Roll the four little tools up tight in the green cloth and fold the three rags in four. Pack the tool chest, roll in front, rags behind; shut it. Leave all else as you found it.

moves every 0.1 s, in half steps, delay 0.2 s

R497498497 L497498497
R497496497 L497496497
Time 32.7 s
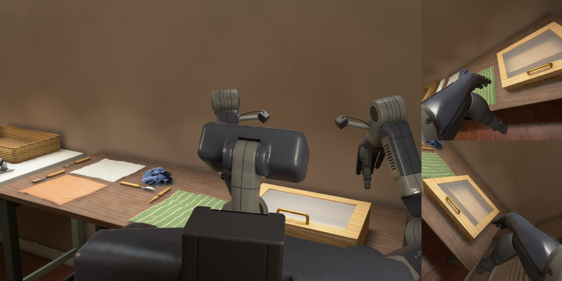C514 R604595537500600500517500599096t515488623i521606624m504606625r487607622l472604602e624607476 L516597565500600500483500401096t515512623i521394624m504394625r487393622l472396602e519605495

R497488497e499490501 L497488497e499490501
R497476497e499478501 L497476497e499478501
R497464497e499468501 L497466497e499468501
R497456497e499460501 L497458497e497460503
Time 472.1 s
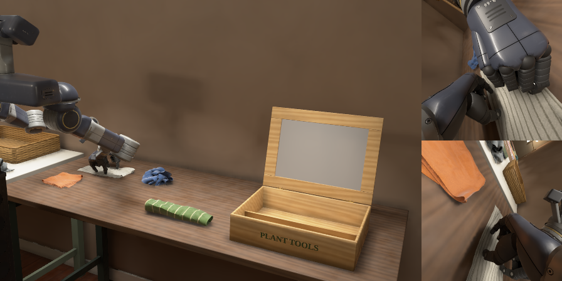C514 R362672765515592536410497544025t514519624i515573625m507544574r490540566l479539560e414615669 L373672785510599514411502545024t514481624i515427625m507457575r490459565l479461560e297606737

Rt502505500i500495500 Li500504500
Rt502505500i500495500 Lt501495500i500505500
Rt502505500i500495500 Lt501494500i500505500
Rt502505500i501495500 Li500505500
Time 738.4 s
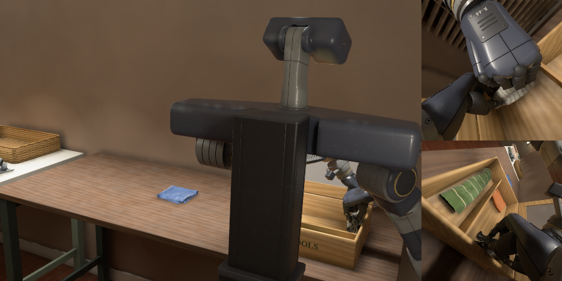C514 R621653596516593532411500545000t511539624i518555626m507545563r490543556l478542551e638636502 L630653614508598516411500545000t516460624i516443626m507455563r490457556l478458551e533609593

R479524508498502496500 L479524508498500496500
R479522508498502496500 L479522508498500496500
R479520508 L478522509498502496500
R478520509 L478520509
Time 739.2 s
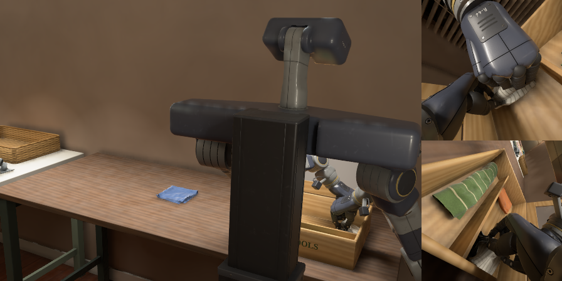C514 R613662600520593530412505547000t511539624i518555626m507545563r490543556l478542551e636637504 L623662618513598513411506546000t516460624i516443626m507455563r490457556l478458551e526616592

R475516509 L475516509
R479514508504498504500 L478514509501500501500
R482512508506496508500 L480512506503500506500
R487508505503498508500 L486508503503500506500
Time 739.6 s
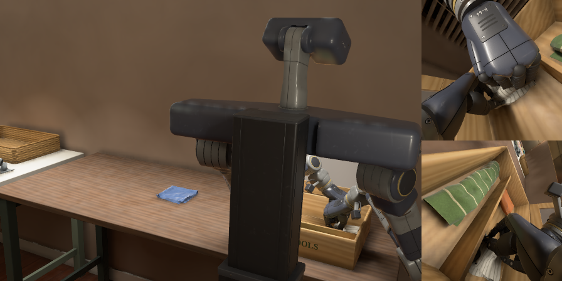C514 R609666602521593530412505547000t511539624i518555626m507545563r490543556l478542551e634638505 L618665620513598513411506546000t516460624i516443626m507455563r490457556l478458551e522618591

R490506502502498504500 L490504502502498504500
L493502502
L497500500
hold
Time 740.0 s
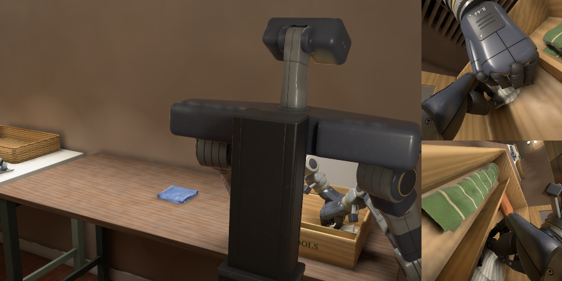C514 R605668604515593533411499545000t511539624i518555626m507545563r490543556l478542551e632639505 L614668622510598515411502545000t516460624i516443626m507455563r490457556l478458551e521619591

hold
R499504499t505515495i500486494m500500501r500500501l500500501 L499500499t500486494i502515494r500500501l500500501
Rt504501499i498500498m500499505r500499504l500500503 L499502499t500500498i501501498m500500503r501502503l500500503
R499506499t504484500i497515500m500501507r500498508l500499505 L499504499t499516500i499486500m500503507r500502506l501502506
R499506499t505479500i499520500m500499509r500499506l501498504 L499504499t499522500i499481500m500501506r500502509l501502507
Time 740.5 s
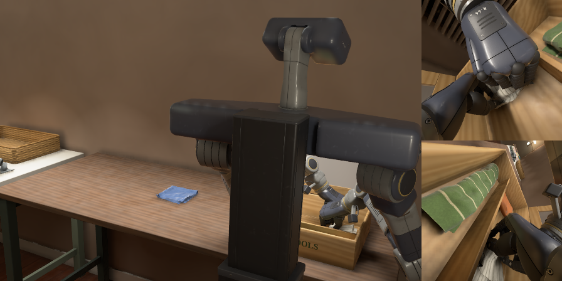C514 R605668604515593533411499545000t510539624i517556626m507545563r490543556l478542551e632639505 L614668622510598515411502545000t516460624i516443626m507455563r490458556l478458551e521619591

R499506499t504478500i499520500r500499503l500499503 L499504499t499523500i499481500l500501503
R499504499501500501500t502485500i500510500r500500502 Lt500512500i500491500m500500502l500500502
Rt501493500i500502500m500500502l500500502 L497500497t500503500i500498500m500500505l500500501
Rt501496500r500500502
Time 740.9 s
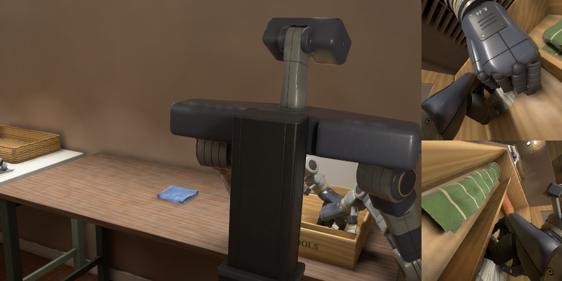C514 R605670604515593533410499545027t515518624i515576625m507544573r490541563l478540556e632639505 L614670623510598514411502545027t515483624i515424625m507456570r490460565l478460558e521619591

Rr500500502 L499500499
R499502499t502499500l501499502
Ll501500501
Rt502500501
R499500499t502501501r500499500 Ll501501501
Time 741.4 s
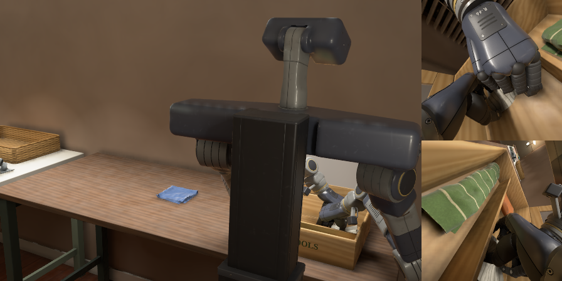C514 R605670604515593533411498545031t514515624i515576626m507544574r490541566l479539559e632639505 L614670623510598514411502545028t515483624i515424625m507456574r490460566l478460559e521619591

L497500500
Rt502502500
hold
Rt502502500 Li500501500
Rt502502500
hold
Rt503503500
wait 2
R496502499t503503500
R496500499t502503500 L499496499
R496492499 L499488499
R497482500t502503500 L499480499
R499470499 L499470499e496486510
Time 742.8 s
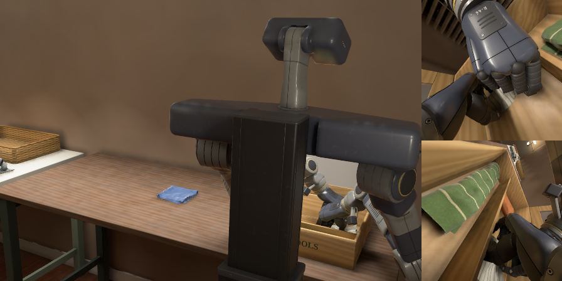C514 R605670604515593533411499545029t515517624i515576626m507544574r490540566l479539559e632639505 L614670623510598514411502545028t515483624i515424625m507456574r490460566l479461560e521619591

R499462499t499499500 L497462497
R499458499500500500500 L496458499i500499500
R496456499 L496458499
R494456500t499499500 L494456500
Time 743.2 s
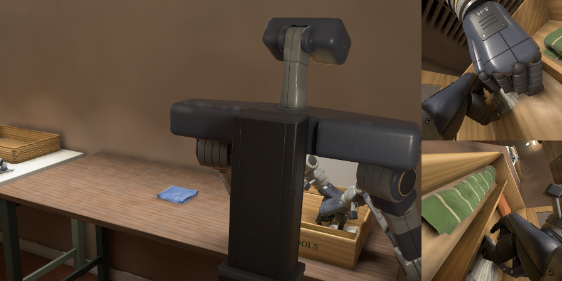C514 R604664604515593533411498545026t517519624i515576626m507544574r490540566l479539559e633638506 L614664623510598515411502545028t515483624i515424625m507456574r490460566l479461560e520617593

R493456502 L493456502
R492458500 L493456502
R490458502 L493458502
R493462502 L492462500
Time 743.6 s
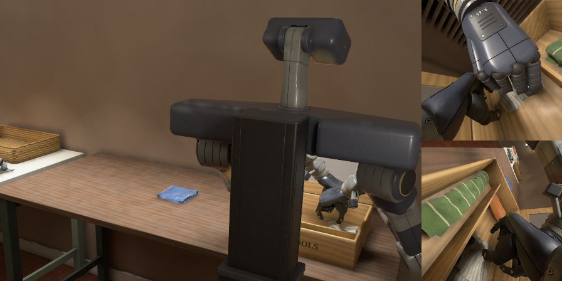C514 R604655605515593533410498545027t515518624i515576626m507544574r490540566l479539559e635635510 L613655623510598515411502545028t515483624i515424625m507456574r490460566l479461560e519615595

R496468502e515480517 L492468500
R494476500 L494474500
R496484499 L497484500
hold
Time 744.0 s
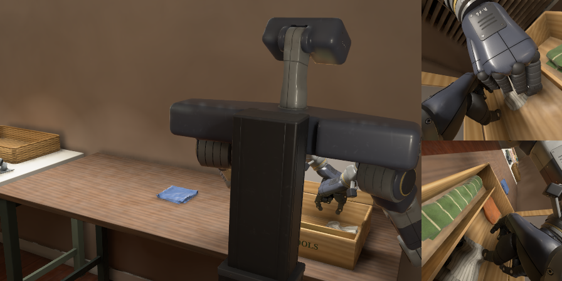C514 R602647605515593533410498545028t515518624i515576626m507544574r490540566l479539559e638632513 L611647624510598515411502545028t515483624i515424625m507456574r490460566l479461560e518612596

R499496499 L497498497
hold
L499498499
R500502497 L500500497
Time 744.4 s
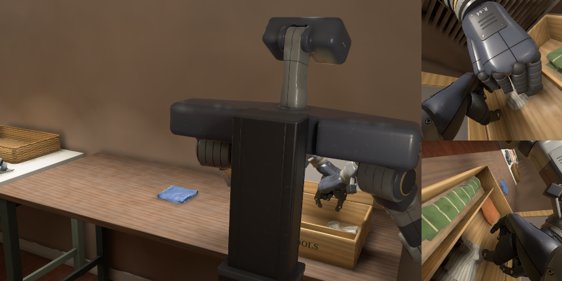C514 R602645606515593533410498545028t515518624i515576626m507544574r490540566l479539559e639630514 L611645624510598514411502545028t515483624i515424625m507456574r490460566l479461560e518611597

R503508497 L501506496
R505514494 L505516494
R508522494 L508524494
R510528493 L511528491e506504497
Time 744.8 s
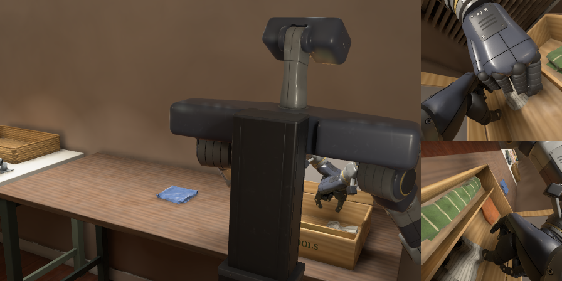C514 R602646605515593533410498544028t515518624i515576626m507544574r490540566l479539559e638631514 L611645624510598515411502545028t515483624i515424625m507456574r490460566l479461560e518611597

R511532491 L512530490
R512534490 L511532491
R512534490 L511534491
R511536491 L511534491
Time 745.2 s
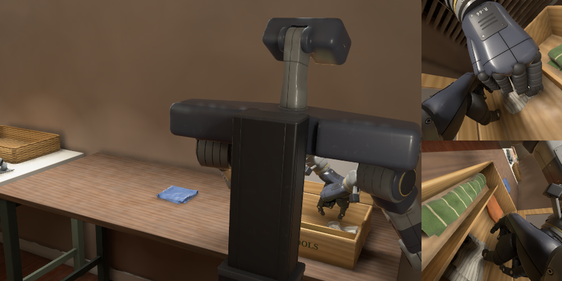C514 R605652604515593533410498545028t515518624i515576626m507544574r490540566l479539559e637634510 L614652622510598514411502545028t515483624i515424625m507456574r490460566l479461560e519613596

R510536493 L508536491
R505536494 L505536494
R501536496 L501536496
R500536497 L500534497
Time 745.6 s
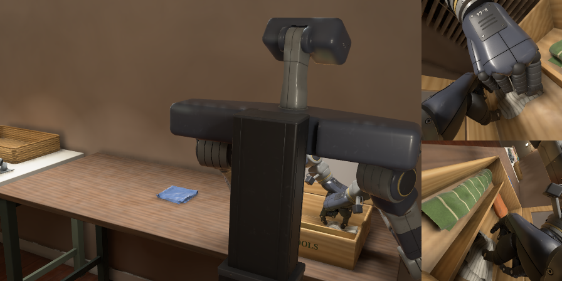C514 R607660602515593533411498545028t515518624i515576626m507544574r490540566l479539559e635637506 L616660621510598514411502545028t515483624i515424625m507456574r490460566l479461560e521615593

R500532497 L499532499
R499528499 L499528499
R499520499 L497520497
R499512499 L497512497
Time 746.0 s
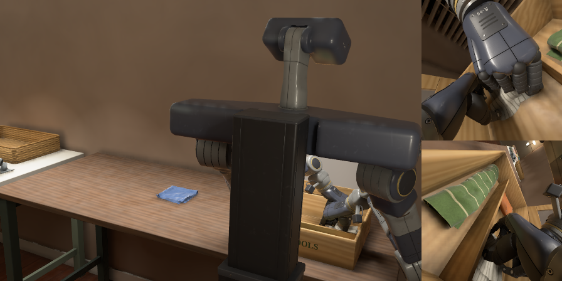C514 R607668602515593533411498545028t515518624i515576626m507544574r490540566l479539559e632639503 L617668621510598514411502545028t515483624i515424625m507456574r490460566l479461560e523618591

hold
L499504499i500501500
R500506500
Lt500499500
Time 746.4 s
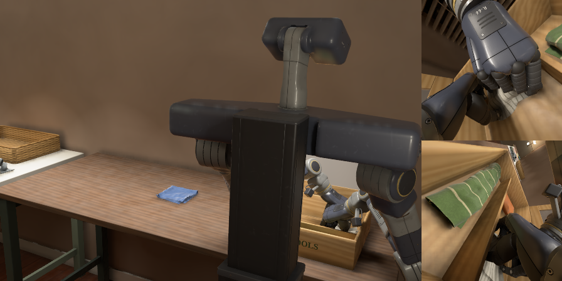C514 R607670602515593533411499545028t514518624i515576626m507544574r490540566l479539559e631640502 L617670621510598515411502545028t515483624i515423625m507456574r490460566l479461560e523619591

Rt502493500i500506500 Lt500506500i500494500
R497506500t503484500i500512500 L497502500t501514500i501486500
R496504502t503482500 L494502500t501516500i501484500
R496504502t504484500i500507500 L493502502t501515500i501486500
R496504502t504489500 L493502502i501491499
R494504500 L490502502t500508499
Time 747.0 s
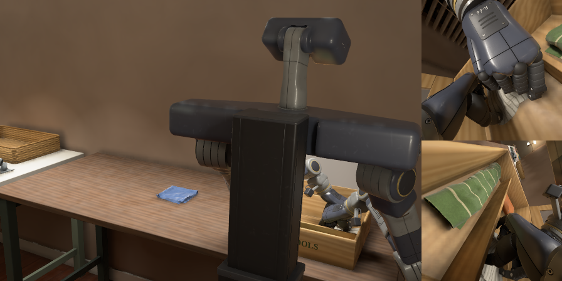C514 R607670602515593533410499545043t513507624i515586626m507544574r490540566l479539559e631640503 L616670621510598515411502545043t515493624i515413625m507456574r490460566l479461560e523619591

R494504500t503501500i500499500 L490502502t500499500i499500500
R493504502t502511501i500493500m500500499r500501499l500500499 L490502502t500489500i499511501m500500498r500499498l500500498
R493504502t502519501i500487500m500500497r500500497l500500497 L492502503t500482500i500518501m500500497r500500497
Rt503523500i501485499l501500497 L493502502t501481499i501519500m500500497r500500497l501500497
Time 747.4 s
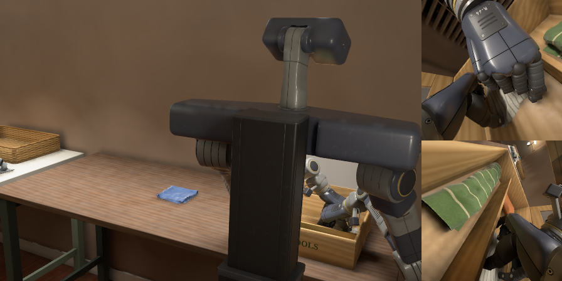C514 R606670603515593533410499545053t513498624i515588626m507544574r490540566l479539559e631640504 L615670621510598515411502545051t515498624i516406625m507456574r490460566l479461560e522619591

Rt503518499m500500497r500500497 Li501514499m500500497r500500497
R496504499m500500497r500500497l501501498 Lt501491499i501510499m500500497r500500497l501499497
Rt504507500i500497500m500500497l500500498 Lm500500497r500500497
Rt503504500i499499500m500500497r500500497l500500498 Lt499498500i500503500m500500497r500500497l500500498
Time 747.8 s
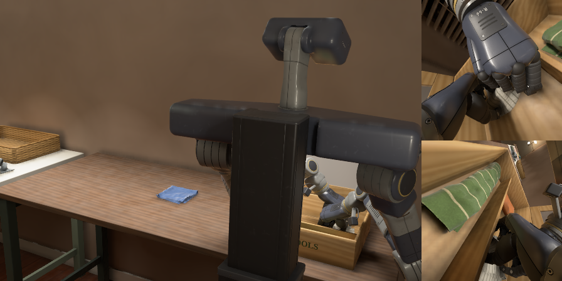C514 R605670603516593533411499545028t512516624i516573625m507544571r490540563l479539557e631639504 L615670622510598515411503545024t516478624i515423625m507456571r490460563l479461557e521619591

Rm500500497r500501498l500501498 Lm500500497r500499498l500499498
Rm500500499l500501500 Lm500500499l500499499
R496502499m500500501r499501501 L497502500t500501500m500500501r500499501l500500501
R496492499m500500503r499500502l500499502 L497492500m500500503r500500503l500501502
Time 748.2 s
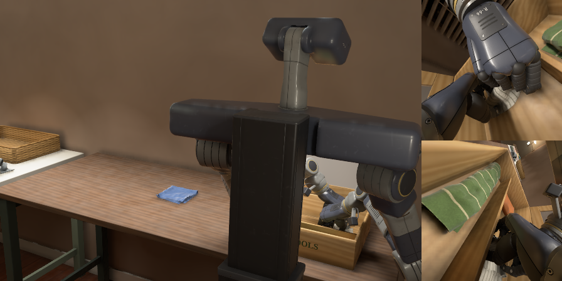C514 R605670603515593533411499545024t512519624i516571625m507544568r491540560l479539554e631640504 L614670622510598514411503545018t516474624i515426625m507456567r490460560l479460554e521619591

R496482499t503501500i500501500m500500503r500500503l500499502 L496480499i500501500m500500503l500501503
R499466499m500500503l500499502 L496466499m500500503r500500503
R499454499t501495501i500506501m500500505r500500502l500500502 L497454497l501500502e495480514
R493448499t500487501i500513501r500500502 L496448499t500511501i500492500m500500504r500500504l501501503
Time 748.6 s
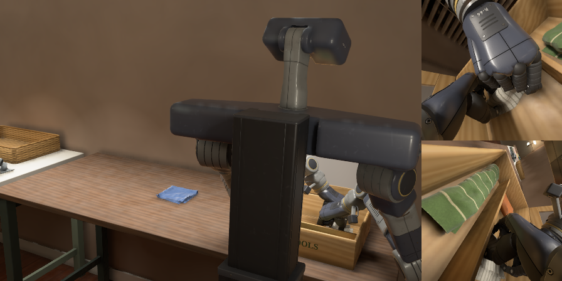C514 R605668604515593533410499545022t515521624i515572625m507544570r490541562l479540556e631639504 L614667622510598514411502545018t515475624i515427625m507456569r490460562l478461556e521619591

R489448500t500485500i500515500r500500502l500500502e521480522 L489448500t500520501i500484500r500500502l500500502
R483448503t500489500r500500502 L482448502r500500502l500500502
R479448505r500500502 L477448504
R476448502i500502500l501500501 L477448504
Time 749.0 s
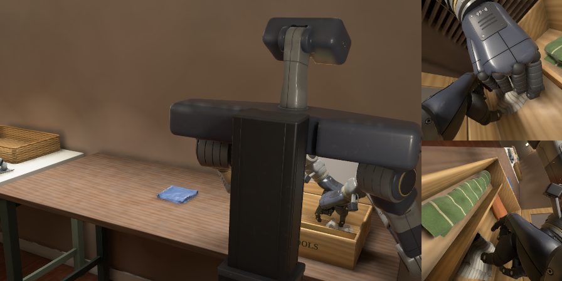C514 R603657604515593533411498545042t515508625i515585626m507544574r490541564l478539558e635636508 L613657622510598515411502545037t515489625i515416625m507456574r490460565l479461559e519616594

R476450502 L477448504
R477450504 L479450502
R477450504 L477452504
R480454503 L479454502
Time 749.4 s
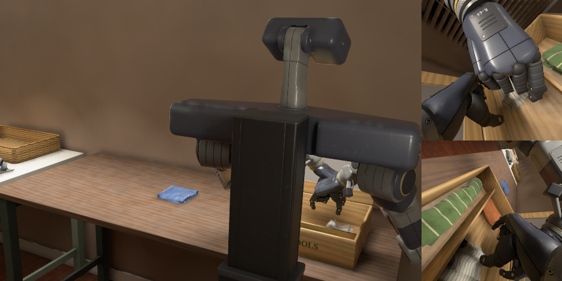C514 R599646605515593533410498545047t515505625i515589625m507544574r490541566l479539559e637632513 L608646624510598515411502545046t515495625i515412625m507456574r490459566l479461560e515613596

R482462502 L482460502
R486470500 L486470500e493482510
R492480500 L492478500
R496490499 L496490499
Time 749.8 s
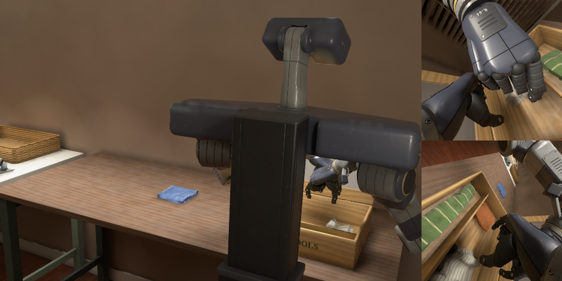C514 R594637606515593533410498545047t515505625i515589625m507544574r490541566l479539559e638628520 L604636625510598515411502545046t515496625i515412625m507456574r490459566l479461560e513611598

hold
hold
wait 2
R503502497499500499500t500504500i500495500 L501502496t500496500i500506500
R507508496 L505506494500502497500
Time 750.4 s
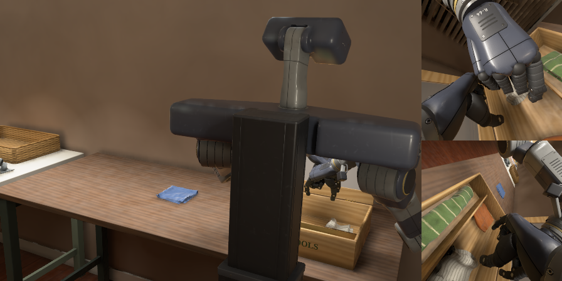C514 R594635606515593533410498545047t515505625i515589625m507544574r490541566l479539559e639626521 L603635625510598514411502545046t515496625i515412625m507456574r490459566l479461560e512609599

R511512494498502496500i500495500 L511512494498502496500t500496500i500506500
R514516494498504493500t500503500i500495500 L514516494497500494500t500497500i500506500
R515518492498504493500t500503500i500495500 L515518492497500494500t500497500i500505500
R517520491497502494500t500503500i500495500 L517520491497502494500t500497500i500505500
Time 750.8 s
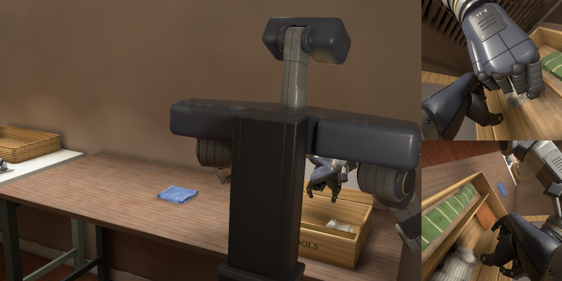C514 R596637606517593532411501545040t515509625i515583625m507544574r490541566l479539559e639627521 L605637624512598513411504546039t515492625i515418625m507456574r490459566l479461560e512610599

R520520491497502494500t500503500i500495500 L517520491498502493500t500497500i500505500
R518520492496502493500t500503500i500495500 L517520491498500493500t500496500i500505500
R518520492496502493500t500504500i500495500 L517520491497500494500t500496500i500505500
R518520492497504492500t500504500i500495500 L518520492497502494500t500496500i500504500
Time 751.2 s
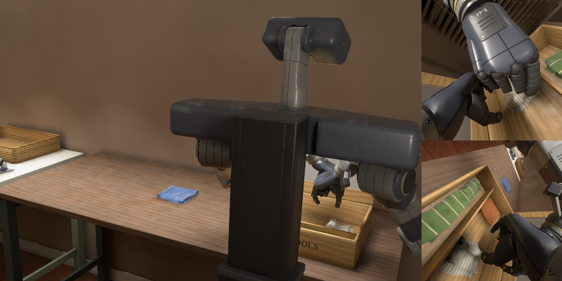C514 R600641604522593529412506547034t515512625i515577625m507544574r490541566l479539559e639628518 L609641622516598511412509546033t515488625i515425625m507456574r490459566l479461560e514613597

R518520492498504493500t500504500i500495500 L518520492498502493500t500495500i500504500
R517520491497502494500t500504500i500495500 L518518492498502493500t500495500i500504500
R517520491496502493500t500505500i500495500 L517520491497500494500t500495500i500504500
R518520492497504492500t500505500i500495500 L517520491497500494500t500495500i500504500
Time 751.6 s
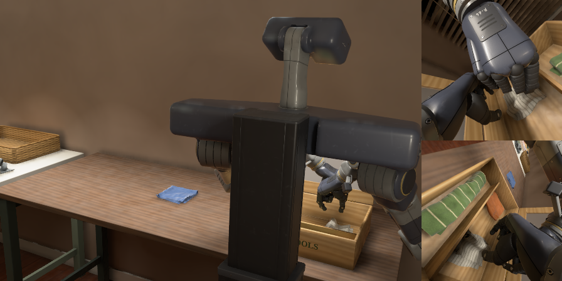C514 R604646603527593526414512549026t515517625i515571625m507544574r490541566l479539559e639629516 L613646621521597509413514547025t515483625i515430625m507456574r490459566l479461560e516615595

R518520492498504493500t500505500i500495500 L515520492497502494500t500495500i500504500
R518518492497502494500t500505500i500495500e507500493 L517520491498502493500t500495500i500504500
R517520491496502493500t499505500i500495500e508498494 L517520491498500493500t500495500i500504500
R517520494498504493500t499506500i500495500 L515520492497500494500t500494500i500504500
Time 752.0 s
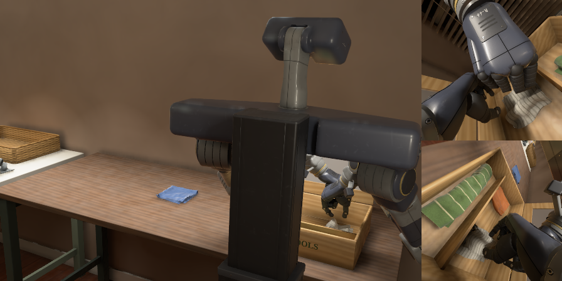C514 R608650601532592524415517550019t515522625i515566625m507544574r490541566l479539559e639630514 L617650620524597506414518547018t515478625i515434625m507456574r490459566l479461560e518617593

R511522494498502496500t500506500i501495500 L511522494498502496500t499494500i500505500
R507524496498500496500t500506500i500495500 L508524494500502497500t500494500i501505500
R504526496t500506500i500495500 L503526497500500497500t500494500i501505500
R501528499t500506500i501495500 L500526497t500494500i500505500
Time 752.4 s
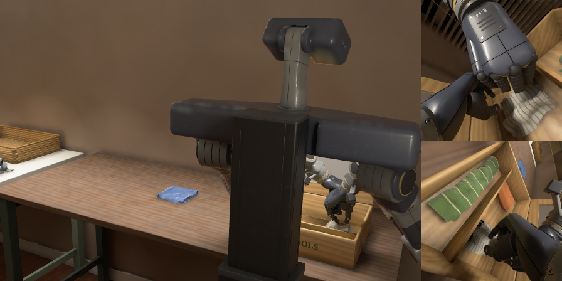C514 R612656600536591521417522551008t515529625i516559626m507544574r490541566l479539559e640631512 L621656618528596505415523548007t515470625i516440625m507456574r490459566l479461560e521619591

R499528499t500506500i501494500 L499526499t500494500i500505500
R499526499t500506500 L499528499t500494500i501505500
R499528499t500506500 L499528499t500494500i501505500
R499528499t500506500 L499528499i500503500
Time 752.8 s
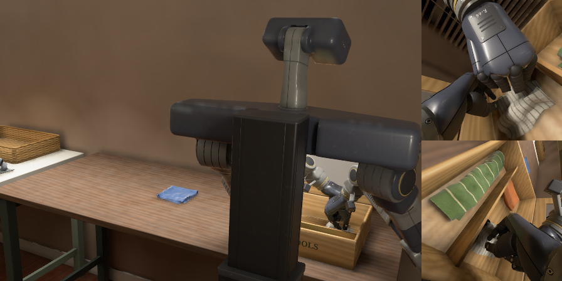C514 R612662600537590521417523551000t515536625i517553626m507544574r490541566l479539559e638633510 L621662618529596504415524548000t515463625i516446626m507456574r490459566l479461560e522621589

R499524499t501505498i501494498 L497524497t500493498i501507498
R497522497t501511496i502488496m500500497r500500498l500500498 L497522497t501488496i502512496m500500497r500500497l500500498
R499516499t501505498i501494498r500500497 L499516499t500494498i501506498l501500497
R500510497i500494498m500500497l500500497 L499510499t501492497i501508497m500500497
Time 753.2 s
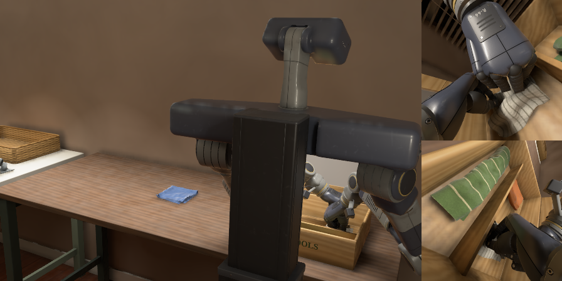C514 R612668600537590521417523551000t515540625i517551626m507544574r490541566l479539559e637635508 L621668618529596504415524548000t515459625i517448626m507456574r490459566l479461560e523622588

R500504497t501511496i502488495m500500497r500500497 L499504499t501485494i502514494m500500497r500500497l501500497
Rt502519493i503482492m500500497r500500497l500500498 Lt502480493i503519492m500500497
Rt502520493i503481492m500500497l501501498 Lt503479493m500500497r500500497l500500498
Rm500500497r500500497l501501498 Lm500500497r500500497l500500498
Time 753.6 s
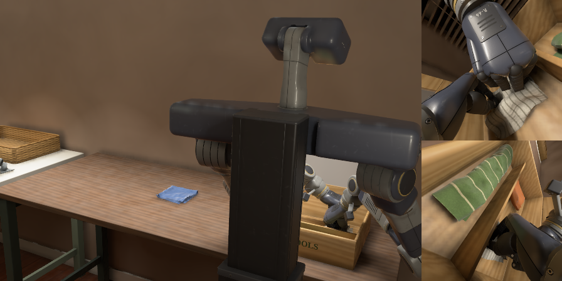C514 R612669600537590521417523551000t515539625i517549625m507544570r490540563l479539556e636636507 L621669618530595504415524548000t514460625i517450625m507456570r490460562l479461556e523623587

Rt503519493m500500497l500501498 Li502518492m500500497l500499498
R499502499t503521492m500500497r500500497l500500498 Lt503479492m500500497r499499497l500499498
Ri502483492m500500497l500500498 Li502519491m500500497l500499498
Rr499501498l500501498 Lm500499498
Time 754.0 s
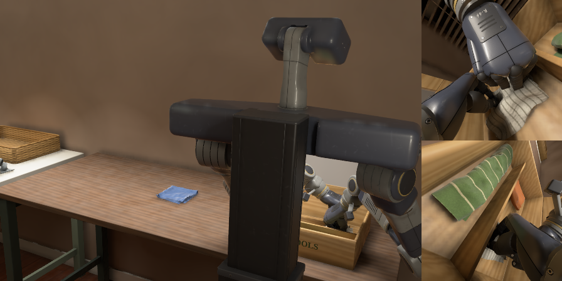C514 R612670600537590521417523551000t514539625i518547624m507544566r491540559l479541553e636636507 L621669618529595504415524548000t514458625i518451625m507456566r491460559l479460553e523623587

Rm500501498 Lr500499499l500499499
Lm500499499
Rr500501499 Lr500498499l500499499
R501502499 L500502497
R503502497r500501499 L503502497e503492506
R506502497r500501499 L506502497
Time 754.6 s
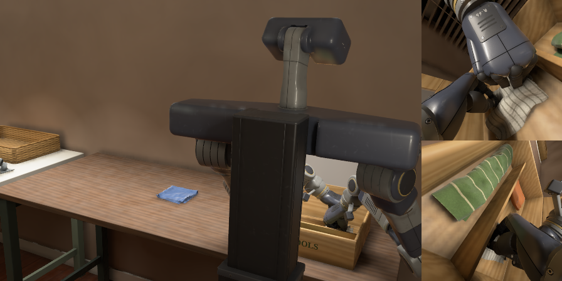C514 R612670600537590521417523551000t513540625i518547624m507545563r490541557l478541551e636636507 L621669618529595504415524548000t513457625i518449625m507455563r490458556l478459551e523623587

R507502496 L507502496
R508502494 L510502493
R510502493 L511502491
R510500493 L511502491
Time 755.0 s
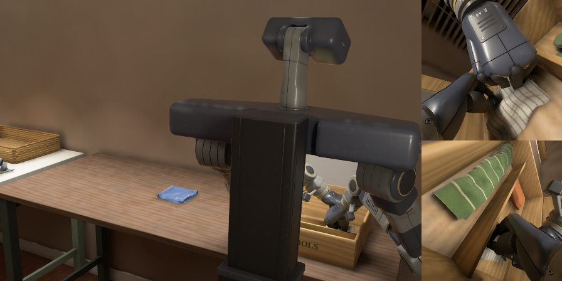C514 R613670600537590521417522551000t513540625i518548625m507545563r490543556l478541551e636636507 L622669618529595505415524548000t513457625i518450625m507455563r490457556l478458551e524622588

R510500493 L511502491
R510502493 L512502493
R510502493 L512502493
R510500493 L511502491
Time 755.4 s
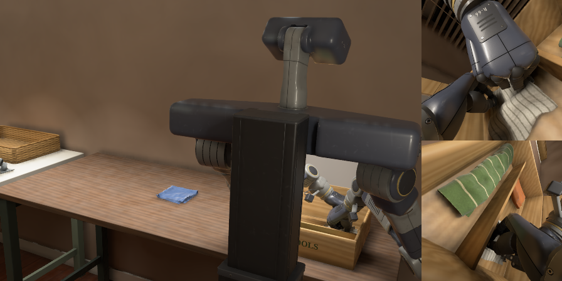C514 R615670599537590521417522551000t513540625i518548625m507545563r490543556l478541551e636636505 L625669616529595505415524548000t513457625i518450625m507455563r490457556l478458551e525621588

R510500493 L511502491
R508502494 L510500493
R508502494 L510500493
R507500496 L508502494
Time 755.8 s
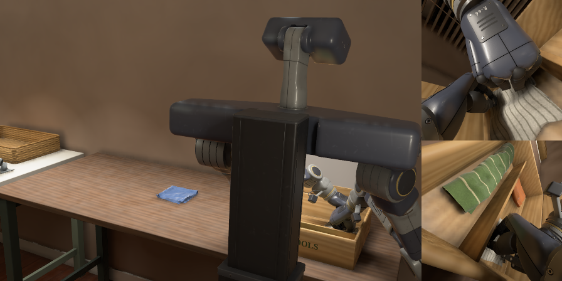C514 R617670597537590521417522551000t513540625i518548625m507545563r490543556l478541551e636636504 L628669615529595505415524548000t513457625i518450625m507455563r490457556l478458551e528621587

R504500496 L505502494
L503500497
hold
hold
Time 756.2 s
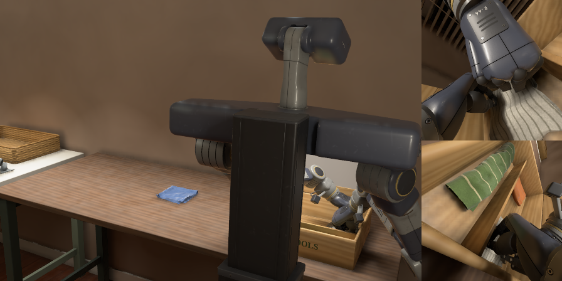C514 R619670597537590521417522551000t513540625i518548625m507545563r490543556l478541551e636637503 L629669614529595505415524548000t512457625i518450625m507455563r490457556l478458551e529620587

hold
R499490499t503517494i502486494m500500501r500500501 L496490499t504484494i502516493m500500501r500500501l500500501
R497478500t502502498i499505501m500499505r500500503l500499501 L494478500t503500499i499499499m500501505r500502503l501501503
R493464502t502484500i498521502m499501507r500498508l501498506 L492464500t502519500i497482501m499499507r500501505l501502507
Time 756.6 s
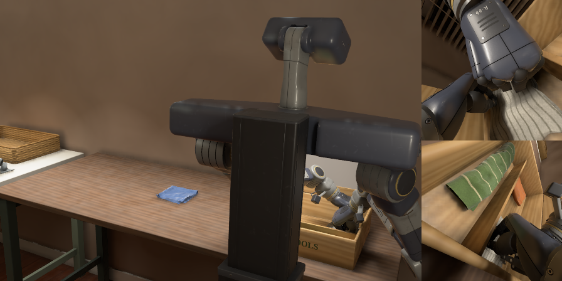C514 R619670597537590521417523551000t513540625i518548625m507545563r490543556l478541551e636637503 L630669614529596504415524548000t513457625i518450625m507455563r490457556l478458551e529620587

R489454503t502478500i498526501m499499509r500499506l501498507 L487454502t502522500i498478501m500501509r500502505l500502505
R485450505500500503500i498522500m500499507r500499503 L483448506500500503500t501522500i499480500m500501507l500501503
R480448506502500504500i499513499r500500502l500500503e516478526 L479448508502500504500i499488499r500500502l500500502
R476448508503498506500r500500502l500500502 L476448511503498506500r500500502
